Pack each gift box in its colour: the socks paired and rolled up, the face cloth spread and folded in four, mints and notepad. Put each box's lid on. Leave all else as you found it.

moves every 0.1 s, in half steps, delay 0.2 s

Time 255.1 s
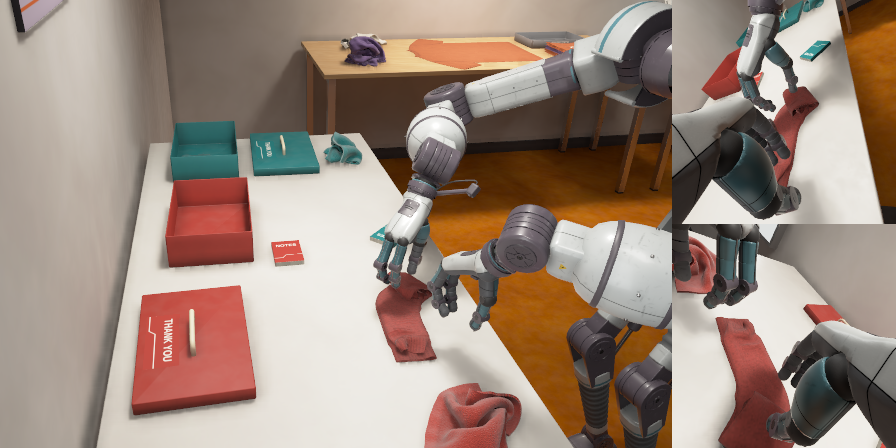C528 R541676534496600496434494425050t521524653i530593655m506593655e582627669 L565671489500600501563500422041t522473653i529411655m506411654e683623423

R520506518493506509500e519510530
R518506516493508507500e521512528
R515506515493508507500
R518508516493506507500t500501500
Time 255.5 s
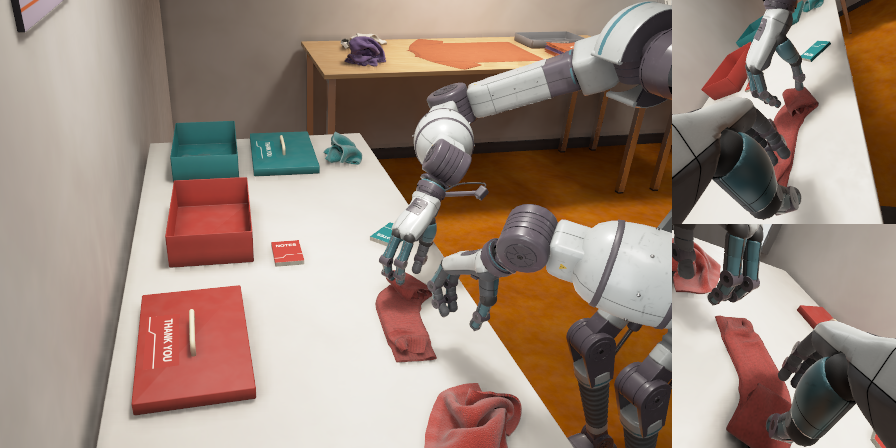C528 R544677537491599491432487428049t521523653i530592655m506593655e586629675 L565671489500600501563500422041t522473653i529411655m506411654e683623423

R520506516493506507500
R518504518493506509500
R518504518493506509500
R518506516493508507500
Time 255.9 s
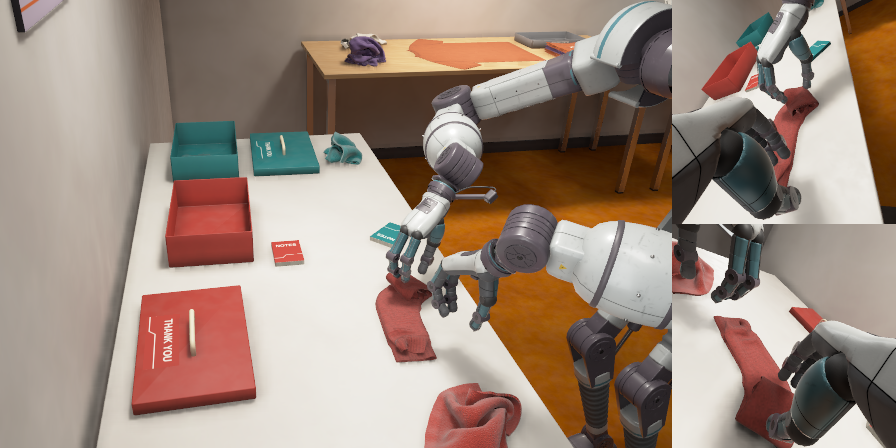C528 R548678541485598486429479433049t521524653i530592655m506592655e591632681 L565671489500600501563500422041t522473653i529411655m506411654e683623423

R515506515493508507500t500502500i500498500m500498500
R511512509495504507500t500504500i500497500
R504516504495500507500t500501500i500498500
R500518500495500507500t500501500i500498500m500499500
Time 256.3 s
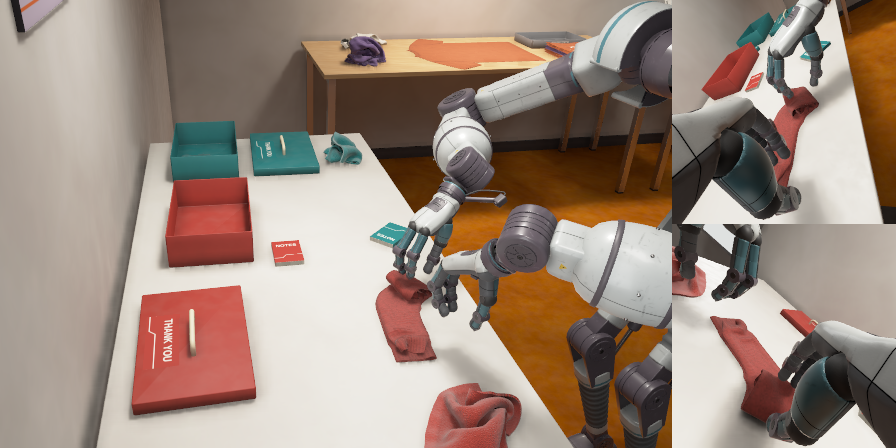C528 R551679544478596481427471438048t521524653i530592655m506592655e596636686 L565671489500600501563500422041t522473653i529411655m506411654e683623423

R500520502496500504500t500501500i500498500m500498500
R502518500496500504500t500502500i500497500m500499500
R502518500496500504500t500507499i500495499m500498499
R502518500496500504500t500502500i500499500m500498500e511510505
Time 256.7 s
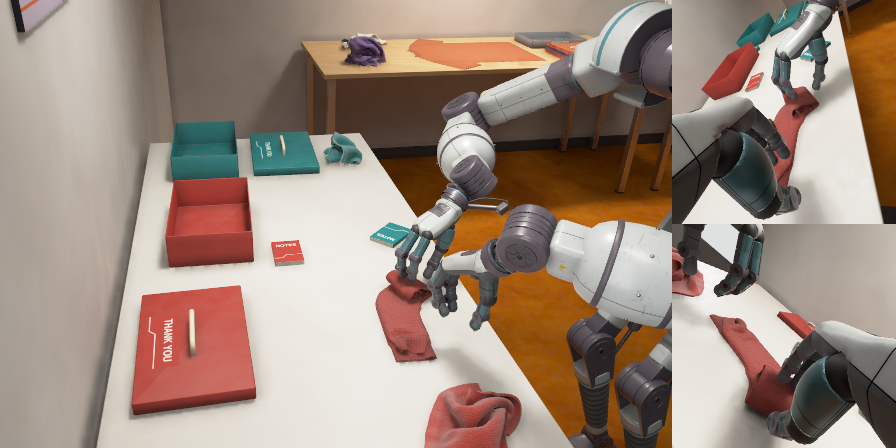C528 R551682545474594478428466439043t522526653i530589655m506590655e600640687 L565671489500600501563500422041t522473653i529411655m506411654e683623423

R500518500496500504500t500503500i500498500m500498500e509508505
R498512500t500499500m500499500
R498508500502500498500t500502500i500497500m500497500
R496508498t500499500i500499500m500499500
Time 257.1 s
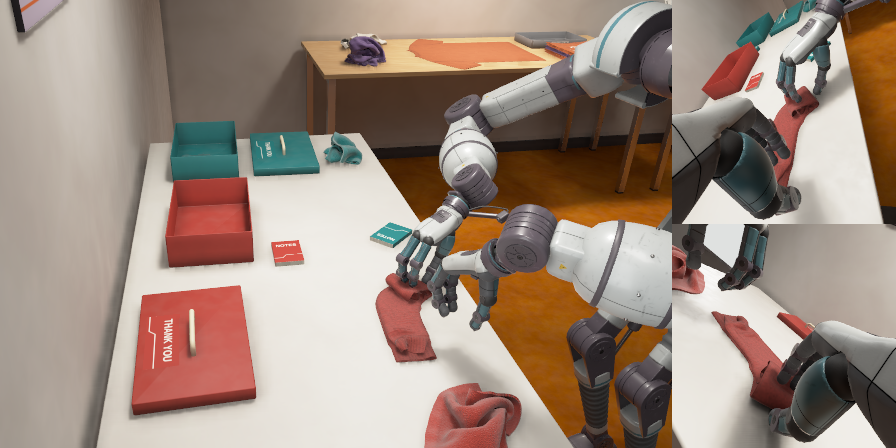C528 R552686544471593476429462440036t522531653i530586655m506588654e602642688 L565671489500600501563500422041t522473653i529411655m506411654e683623423

R496508496502500498500t500503500i500497500m500498500
R496508496504500498500t500507499i500495499m500498499
R496510496504500498500t500506499
R496508498500500500500t500508498i500494498m500496499
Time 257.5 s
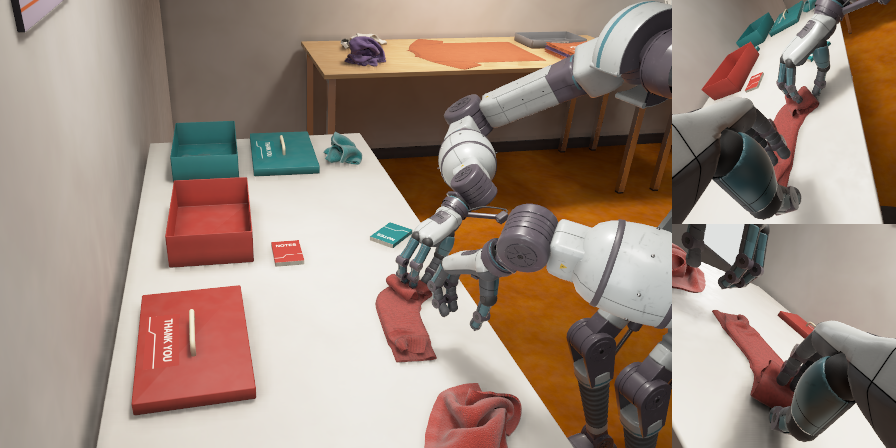C528 R551686544473593476429464440032t522533652i530584655m506586654e601642688 L565671489500600500563500422041t522473653i529411655m506411654e683623423

R498504500496500504500i500495499
R500502500495500507500t500504499m500497500
R500502500495500507500t500503500i500497500m500498500
R498500500494500505500i500497499m500498500
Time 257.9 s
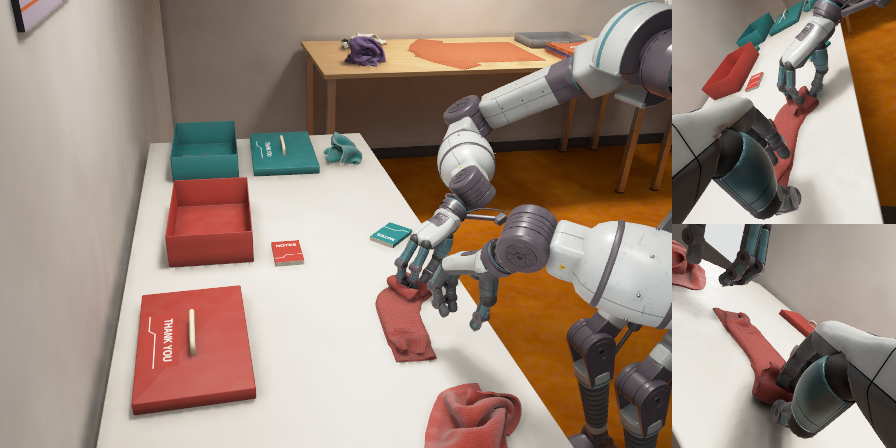C528 R551687544473593477429464440018t522542651i530577653m506582653e601642687 L565671489500600501563500422041t522473653i529411655m506411654e683623423

R498502500494500505500t500503500m500498500
R498502498495500507500t500503500i500497500m500497500
R500502498497500506500
R500500500497500506500t500503500i500497500m500498500
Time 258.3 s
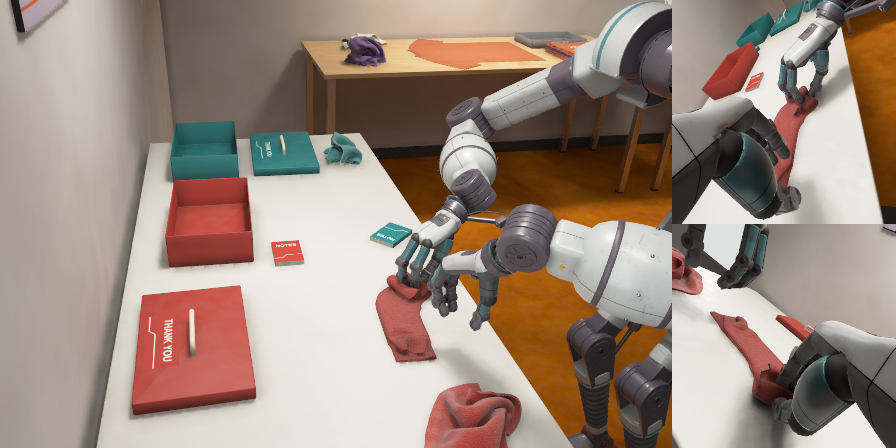C528 R550687544469591473430459441012t522544651i530574653m506580653e604644688 L565671489500600501563500422041t522473653i529411655m506411654e683623423

R500502500495500507500t500503499i500496499m500498500
R498502498494500505500t500504499m500497500
R498502498494500505500
Ri500497499
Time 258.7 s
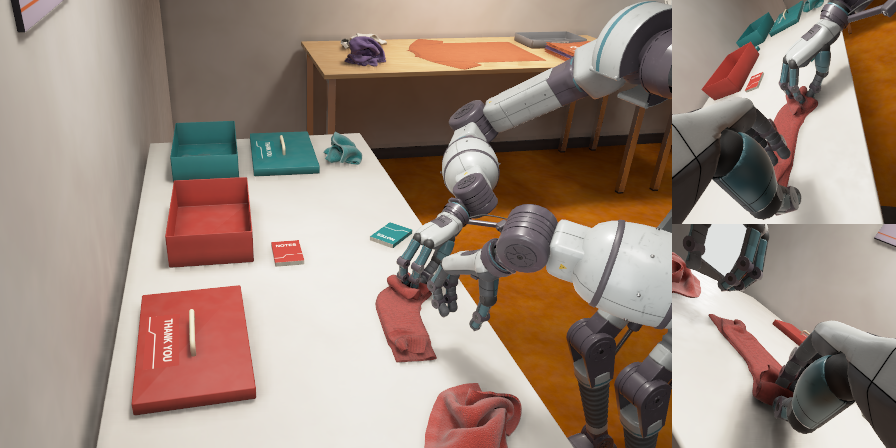C528 R550688543465589470433454443008t522546651i530572653m506577653e606646689 L565671489500600501563500422041t522473653i529411655m506411654e683623423

Rt501503499i500496499
Rt501503499m500498499
hold
Rt500504499
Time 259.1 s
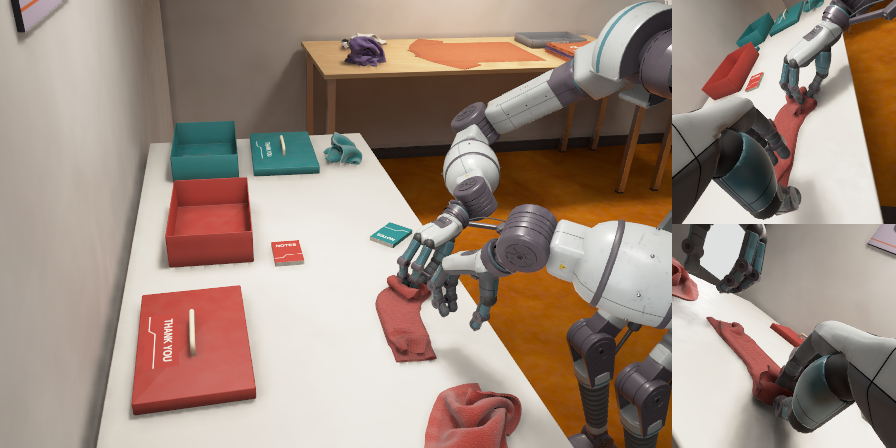C528 R550688543463587468433451444005t522547651i530571653m506574653e608648689 L565671489500600501563500422041t522473653i529411655m506411654e683623423

Rm500499500
hold
R500500500
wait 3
R494490497507498493500 L510496481498498500500
R489478493515494485500e447448487 L519494462
R487470489518490480500 L524492454500498500500
R489474489520490478500 L524494454502496500500
R487476489520488480500 L524494456
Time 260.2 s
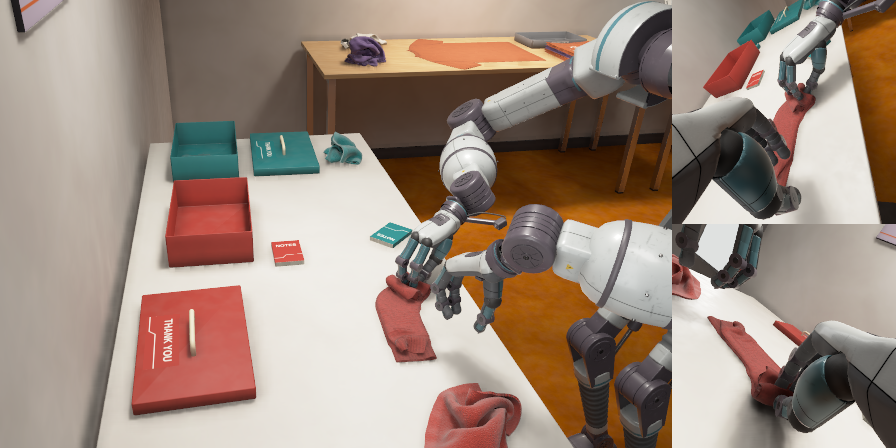C528 R549686543468590472432457440005t522548651i530571653m506574653e603643688 L567670485500600499564500423041t522473653i529411655m506411654e686622422

R485478487519486484500 L524492456500498500500
R483480488517484484500i500496499 L524492456500496500500
R483482486517484484500 L522492456
R482482484519484484500 L524494456500496498500
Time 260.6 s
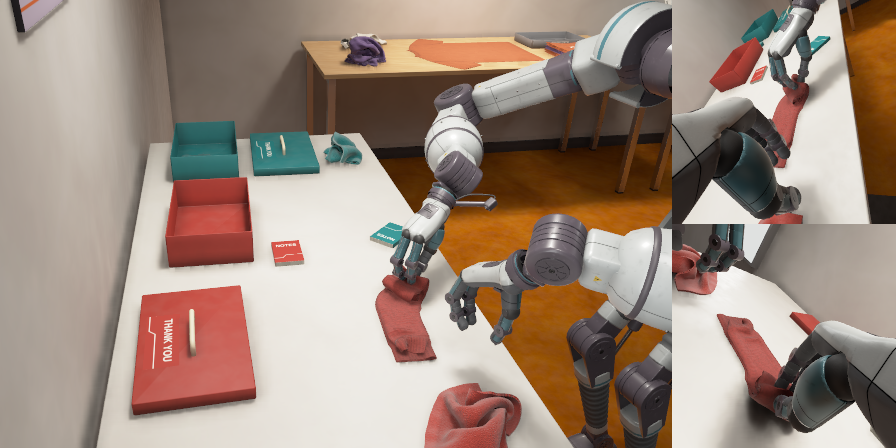C528 R547680540484597484434478428004t522548651i530571653m506574653e589629681 L573668474499600500566500425041t522473653i529411655m506411654e696618418

R482484484519484484500m500499500 L524494456
R480486482521482484500t501504499 L522492454500498500500e533476487
R480490480521478486500 L520492458500498500500
R478490480521476488500 L514494475
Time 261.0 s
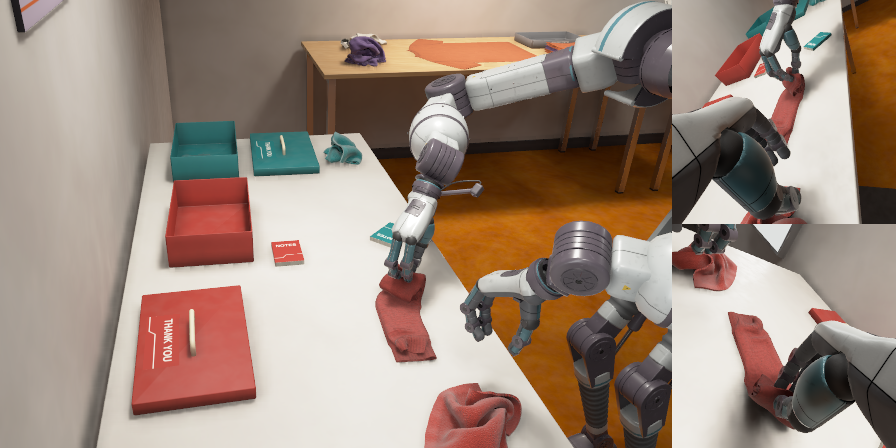C528 R544677538495600494441493420004t522548651i530571653m506574653e582622675 L578667465500600500567500426041t522473653i529411655m506411654e701616416

R478492480523478488500i499496499e466464437 L505500491
R478494480523478488500e468466431
R480494478523478488500m500499500
R490500475523476490500t501505499
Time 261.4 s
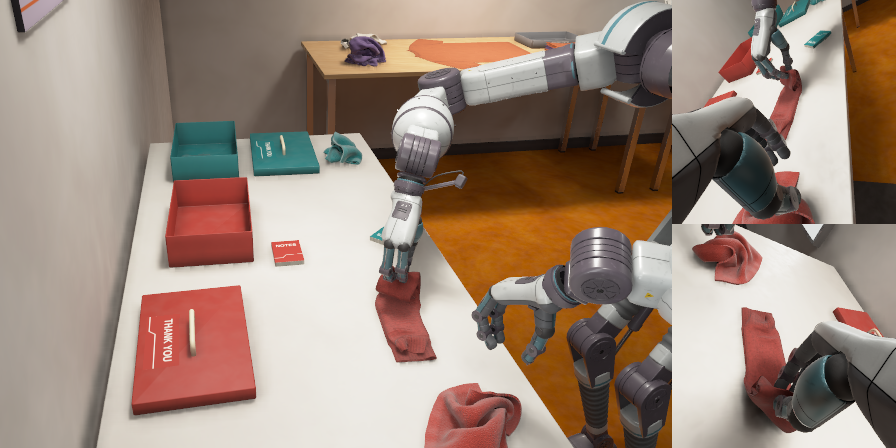C528 R540675534505599511455512411004t522548651i530571653m506573653e575614662 L581666460500600500568500427041t522473653i529411655m506411654e705613414

R499502470522474494500i500496499
R505508469522474496500
R503508470524476496500i500495499m500499500
R503506470524474496500t501505499
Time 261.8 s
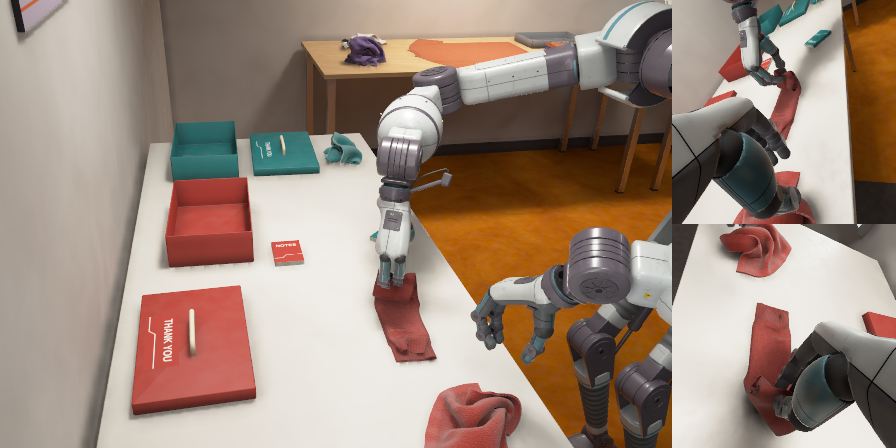C528 R537675529508596528474530408003t522548651i529571654m506572653e570610646 L581666460500600500568500427041t522473653i529411655m506411654e705613414

R503508470522474496500t501506499
R504510476518480498500i500494498m500499499
R504512482514484501500m500498500
R503514486512486501500t500507498i500493498
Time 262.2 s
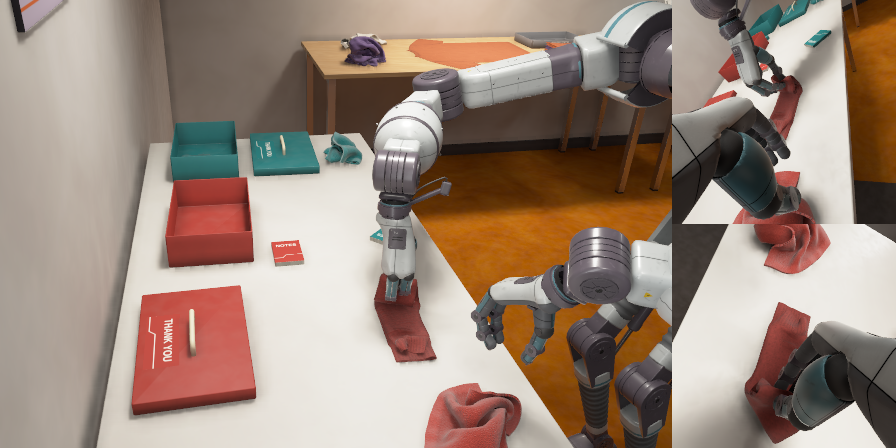C528 R538677523503588547495547412003t522548652i530570654m506572653e567607626 L581666460500600500568500427041t522473653i529411655m506411654e705613414

R501514484512488501500
R503514484512488501500e502492456
R503514486510488501500i500493498m500498500e500490460
R501508490506492501500t501508498e502496476 L500500500
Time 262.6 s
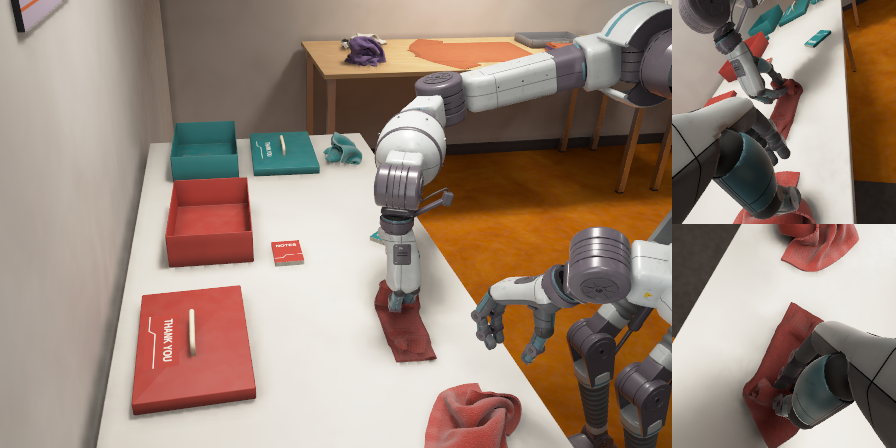C528 R539680520499584554502554416002t522548652i530570654m506571653e568607618 L581666460500600500568500427041t522473653i529411655m506411654e705613414

hold
Ri499492497m500498499
Rt500509497
hold
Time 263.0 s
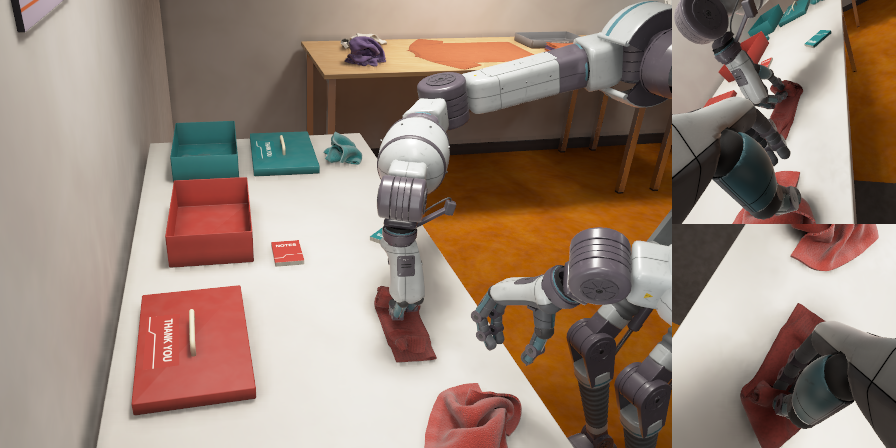C528 R539681518495581559507559419001t522549652i530570655m506570654e568606613 L581666459500600500568500427041t522473653i529411655m506411654e705613414

hold
hold
R501500494500498500500
R503502486
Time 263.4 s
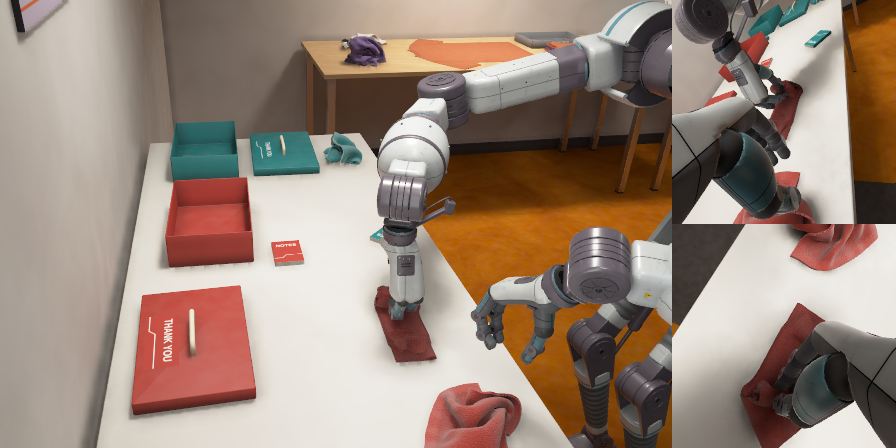C528 R539682518495581558507559419000t522549652i529570654m506569653e568606613 L581666460500600500568500427041t522473653i529411655m506411654e705613414

R502504482500498500500
R503504484500498500500
R501502488t500506498i500494498m500499500
Rt500499500i500499499m500502500
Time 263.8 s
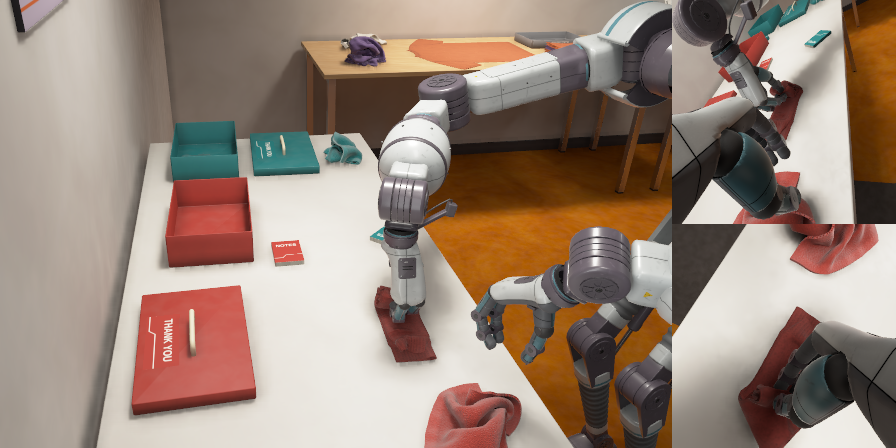C528 R539682516494581558508559419000t522549652i529570654m506569653e568606610 L581666460500600500568500427041t522473653i529411655m506411654e705613414

R500500498t500495501i500502500m500503501
R502500498i500502500m500503501
R502502496t500493501i500505501m500504501
R500502496t500497500i500502500m500502500
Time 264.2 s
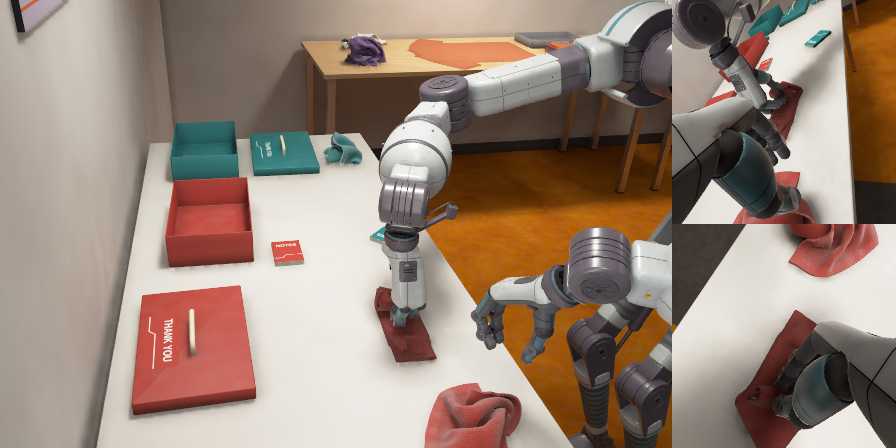C528 R539682514494581558508559419004t521546653i530571654m506571654e569606609 L581666460500600500568500427041t522473653i529411655m506411654e705613414

R500500496t500496500i500504500m500504500
Rt500499500i500501500m500501500
R500500496494500499500t500496500i500504500m500504500
R500500496490500499500t500499500i500501500m500501500
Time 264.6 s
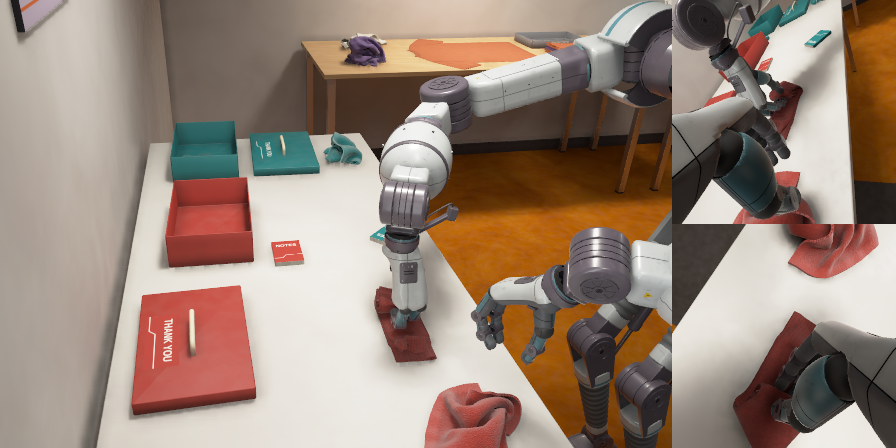C528 R539682513494581558508559419013t521541653i530574655m506574654e569606608 L581666460500600500568500427041t522473653i529411655m506411654e705613414

R502500496488500499500t500496500i500504500m500505500
R502498496486500499500t500499500i500501500m500501500
R502498496486500497500t500496500i500504500m500504500
R500500496486500497500t500499500i500501500m500501500
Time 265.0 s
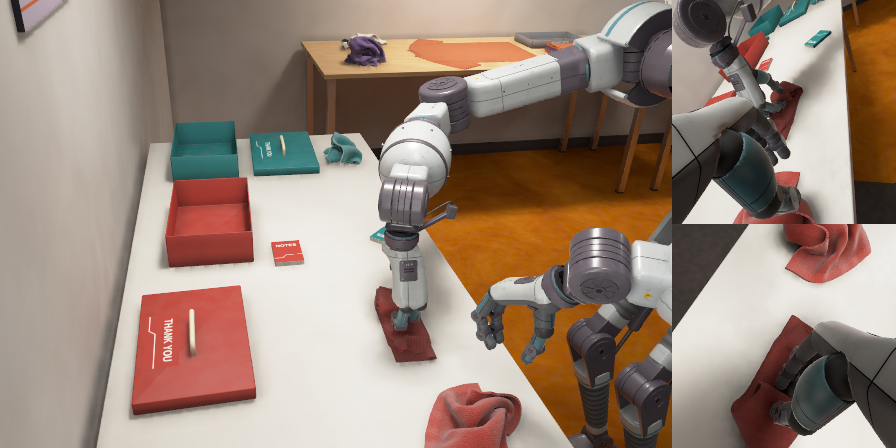C528 R539682512494585553509553416019t521538653i530578655m506578655e569608611 L581666460500600500568500427041t522473653i529411655m506411654e705613414

R500502496486500497500t500496500i500504500m500504500
R499500494486500499500t500499500i500501500m500501500
R502500496488500499500t500495500i500504500m500504500
R502500496486500497500t500499500i500501500m500501500
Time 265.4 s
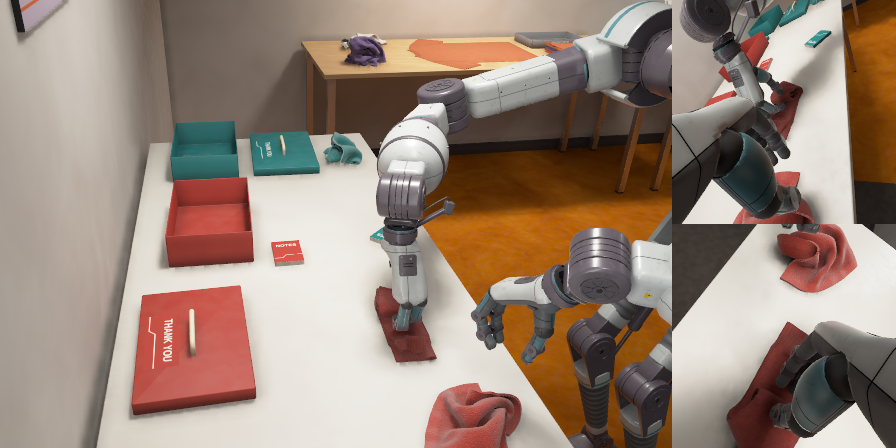C528 R540682511496590544509544411025t521536653i530581655m506581655e569610616 L581666460500600500568500427041t522473653i529411655m506411654e705613414

R500494500480500498500t500496500i500504500m500504500e500510540
R499484508476500496500t500499500i500501500m500501500
R499478512474500496500t500496500i500504500m500504500
R499480512472500497500t501499500i500501500m500501500
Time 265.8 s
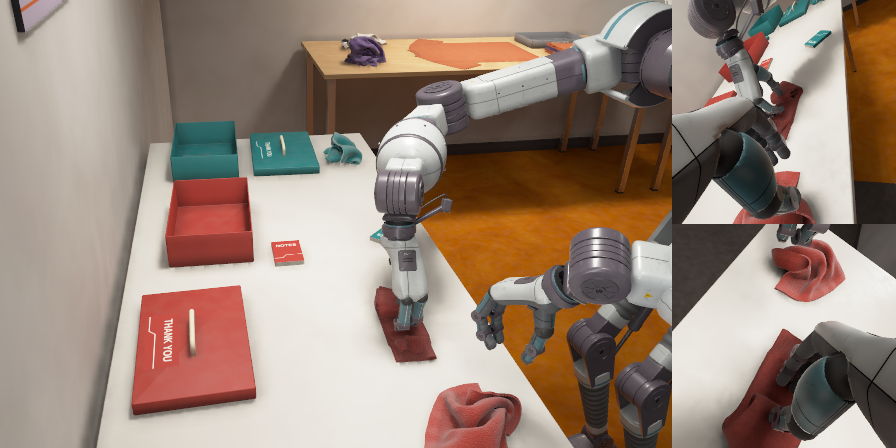C528 R540682509497594533510533406031t521532653i530584655m506584655e569613622 L581666460500600500568500427041t522473653i529411655m506411654e705613414

R501482512472500497500t501496500i500504500m500504500
R499482510474500496500t500499500i500501500m500501500
R499482508474500496500t500495500i500504500m500504500
R499484508476500496500t500493500i500506500m500506500
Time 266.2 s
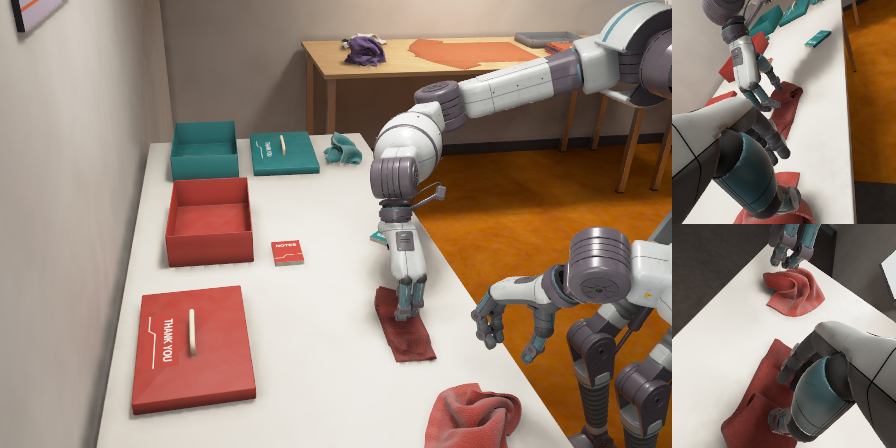C528 R540677511498599513510513401037t521530653i530587655m506587655e570617635 L581666460500600500568500427041t522473653i529411655m506411654e705613414

R501492508484500497500t500492500i500507500m500507500
Rt500495500
hold
R500500498
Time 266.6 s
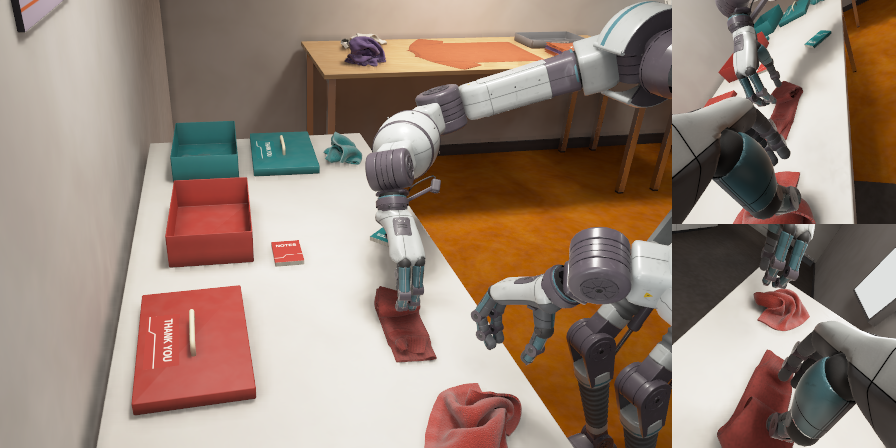C528 R539674512500600496510496401050t521523653i530593655m506593655e573621644 L581666460500600500568500427041t522473653i529411655m506411654e705613414

hold
hold
R497500514496508500500
R496502526492518501500e508500547
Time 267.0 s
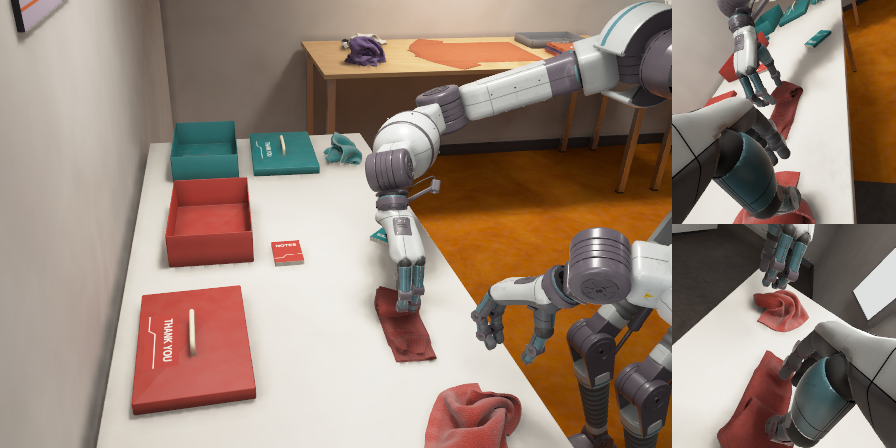C528 R540674512501600496510496401054t521521653i530595655m506596655e573621644 L581666460500600500568500427041t522473653i529411655m506411654e705613414

R497502532490524501500
R499500532490524501500
R499504530492522501500
R497504528492522503500
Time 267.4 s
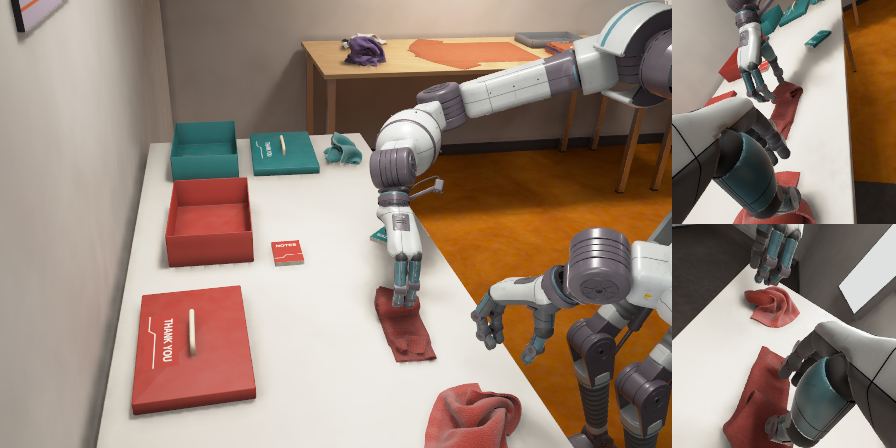C528 R539674516499600491499491400054t521521653i530595655m506596655e575622652 L581666460500600500568500427041t522473653i529411655m506411654e705613414

R497502530490522503500
R497502532490524501500
R497502532492524501500
R499504530492522501500
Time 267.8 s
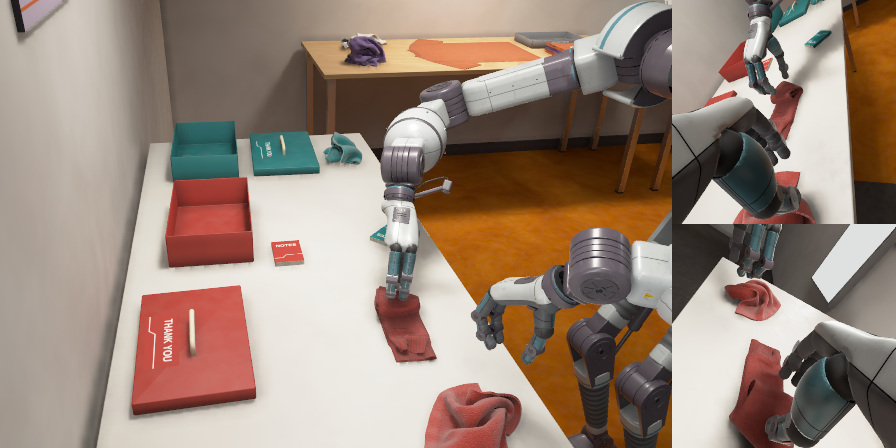C528 R538675523496599485482485403054t521521653i530595655m506596655e579624663 L581666460500600500568500427041t522473653i529411655m506411654e705613414

R497504530490522503500
R498504526490522503500
R500512518488514503500
R501520508486504505500
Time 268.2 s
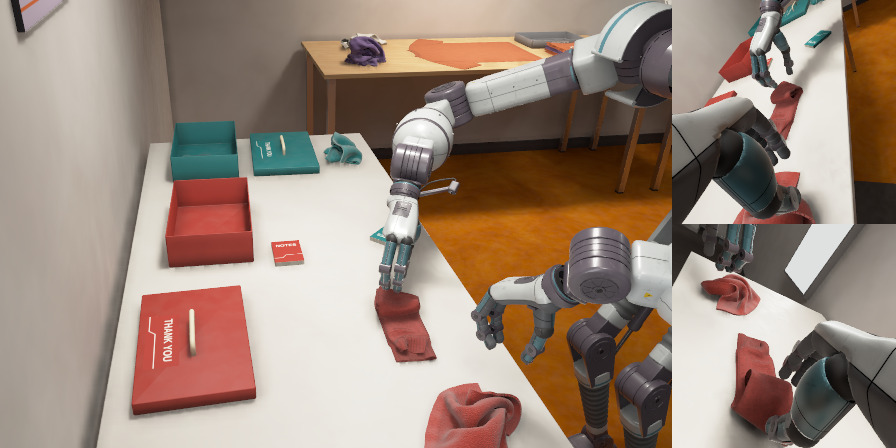C528 R537675529492598480466478409054t521521653i530595655m506596655e584627673 L581666460500600500568500427041t522473653i529411655m506411654e705613414

R500526504485500507500
R500524502485500507500t500501500i500499500m500499500
R502524502485500507500
R502522502483500508500
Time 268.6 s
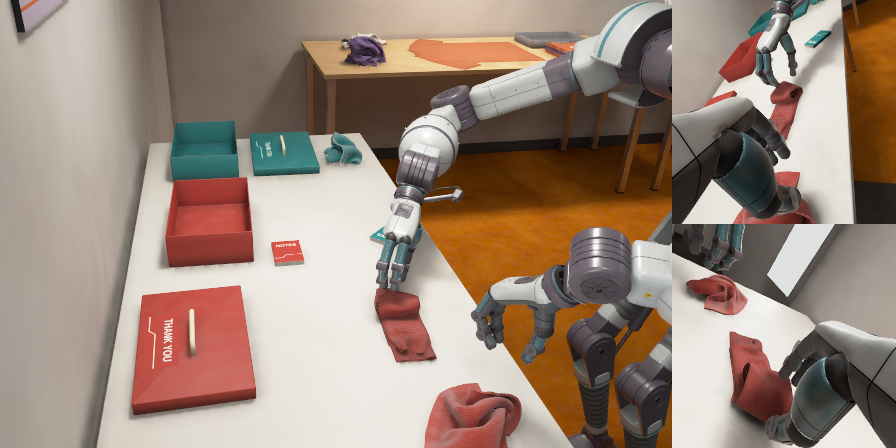C528 R537678532487595471461468413055t521521653i530595655m506596655e589632678 L581666460500600500568500427041t522473653i529411655m506411654e705613414

R502524502483500508500
R500522504485500507500t500502500i500498500m500498500
R500516502m500499500
R500510498t500506499i500496499m500498499
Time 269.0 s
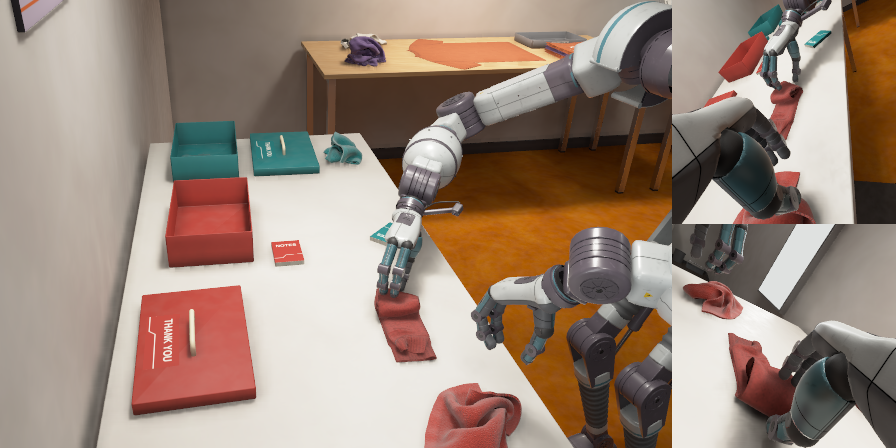C528 R537683532482590459463456418053t521522653i530595655m506595655e595638681 L581666460500600500568500427041t522473653i529411655m506411654e705613414

R497510494502500500500t500510499i500493499m500496499
R497510494504500498500e489492493
R498508496504500498500t501509499i500493499m500496499
R498504496t501508499i500493499m500495500
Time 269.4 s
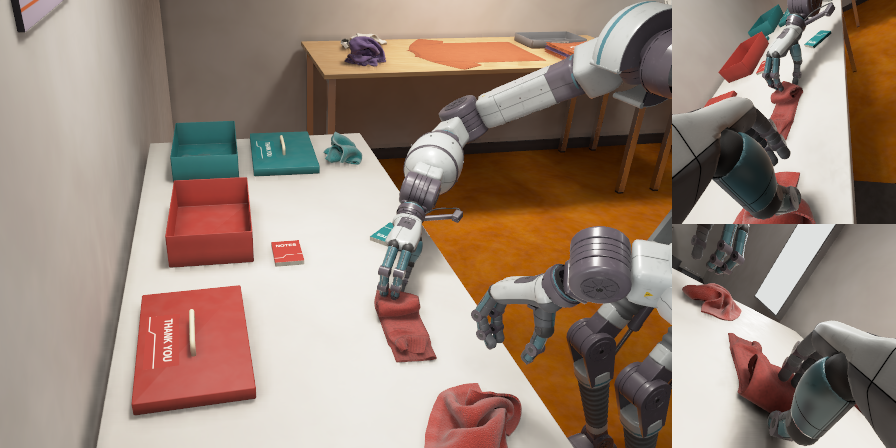C528 R537685531481588457464453420042t521529652i530590654m506592654e596640682 L581666460500600500568500427041t522473653i529411655m506411654e705613414

R500504496502500500500t501507499i500494499m500495500
R500504496502500500500t500506499i500495500m500495500
R500502496500500500500t500505499i500495499m500495499
R500502498496500500500t500505499i500495499
